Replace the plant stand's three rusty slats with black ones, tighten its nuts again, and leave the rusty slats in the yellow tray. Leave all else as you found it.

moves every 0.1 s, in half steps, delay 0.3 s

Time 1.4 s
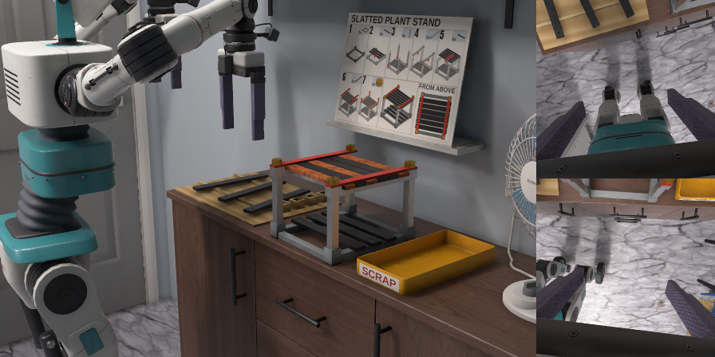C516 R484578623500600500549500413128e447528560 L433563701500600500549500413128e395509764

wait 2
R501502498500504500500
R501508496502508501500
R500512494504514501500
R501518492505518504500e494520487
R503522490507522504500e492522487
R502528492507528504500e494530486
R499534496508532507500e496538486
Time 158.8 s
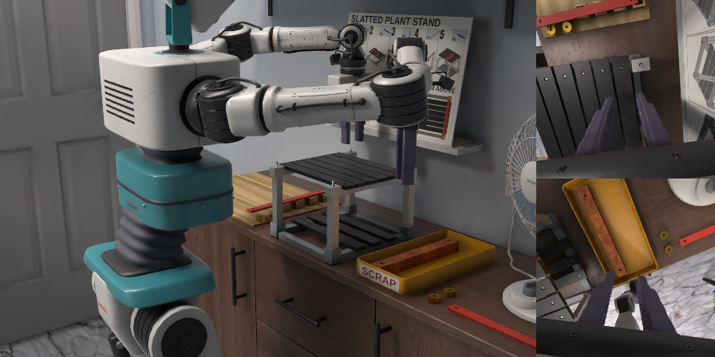C516 R570603612500600500501500400036e553546539 L550601700501600500582499557035e476538716

R498502487500560500500 L445530541499532502500
R500502487500560500500 L454532527502548501500
R502506482499556502500 L459534516502558501500
R506514468499546502500 L459538510499560502500
R516526450500530500500e482508458 L458542506499560502500
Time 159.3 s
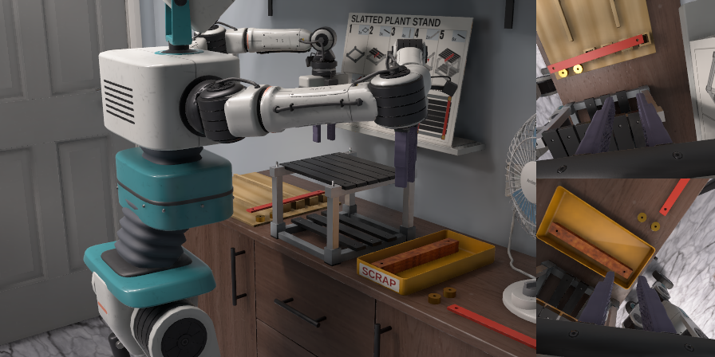C516 R569604608500600500445500416036e552546536 L533605718500600499589500545035e459540732

R531542434500514500500e475514448 L456544505500562500500
R540552427e472518449 L455546502500562500500
R545556424 L457546503500560500500e465518516
R548554427 L459546504499560502500
R547556427 L457544503499560502500
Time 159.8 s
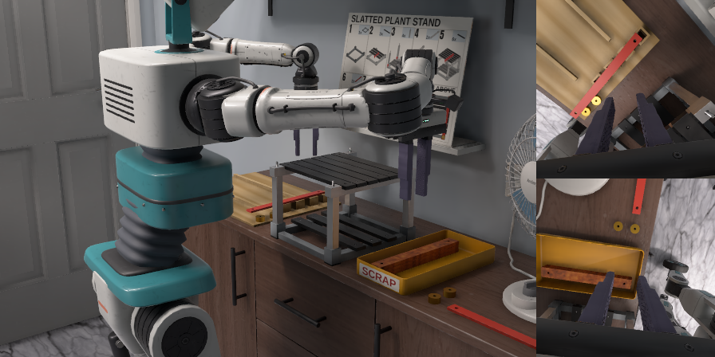C516 R572608600500600500420500441036e548548527 L523615721500600500600500495035e448545739

R547558427 L460542502500556500500
R548556427501500498500 L465538504500550500500
R548556429 L474530502500540500500
R548558429 L481518500500526500500
R546554435 L489508501500512500500
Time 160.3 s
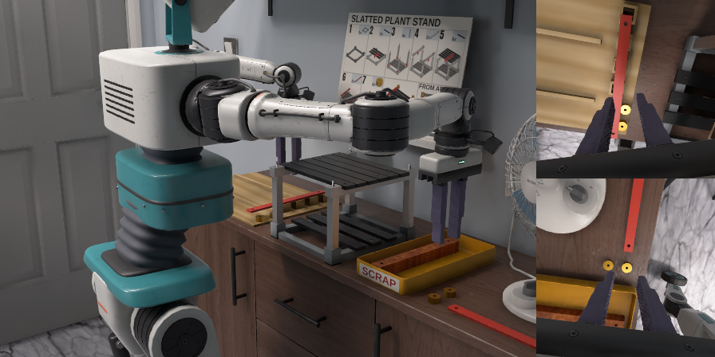C516 R586625577499600500419499441036e541553517 L510629722500600500578500437035e438550743

R540548441 L496504501499504502500
R531536455
R520524471
R511512487
hold
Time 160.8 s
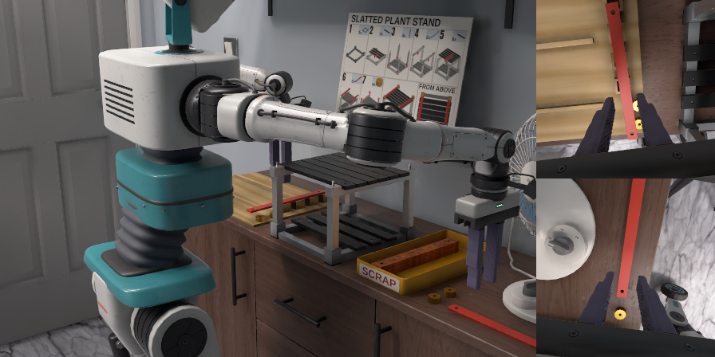C516 R599640558499600501419500441036e540557515 L505633722500600500562500422035e434553744

R502500501
hold
hold
R499508502 L500510500
R499518502 L498522499
R497534503 L496542499
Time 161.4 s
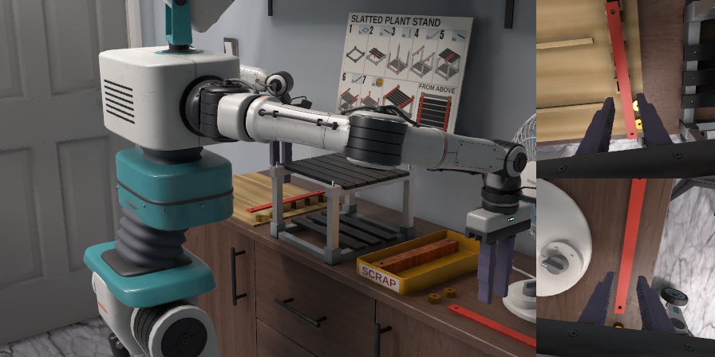C516 R602644554500600500419500441036e540558516 L505633722500600500562500422035e435553744

R496546505 L497554497
R497544503 L497552497501500498500
R499536502 L498540499
R500526500 L498530499
R500520500500498500464 L500522500500500500465
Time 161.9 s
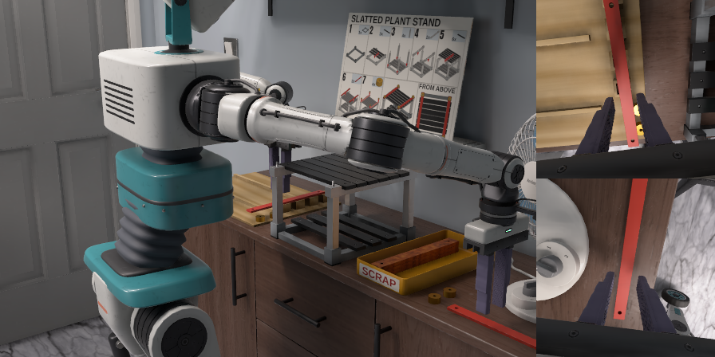C516 R602651555500600500419500441036e541560517 L505642722499600500562500422035e435556744

L500510500e504496499
hold
hold
L500500500
R500500500
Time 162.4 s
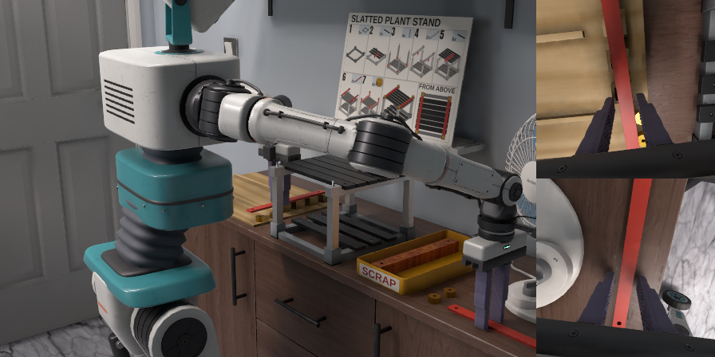C516 R601658555500600500420500440036e542562519 L504649722500600500562500422035e436559743

hold
hold
L500498500
R500490500 L500490500
R500476500 L500476500
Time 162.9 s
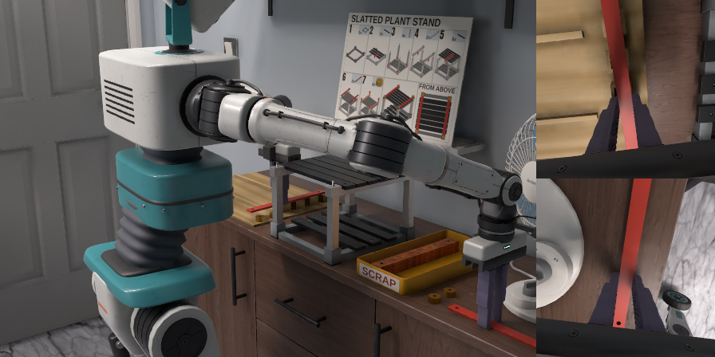C516 R601657555500600500420500440021e542562519 L504649722500600500562500422021e436558743

R500454500 L500454500
R498434499 L500434500
R497416503 L500416500
R493408510e494474487 L500402500
R479420533e496478492 L500398500
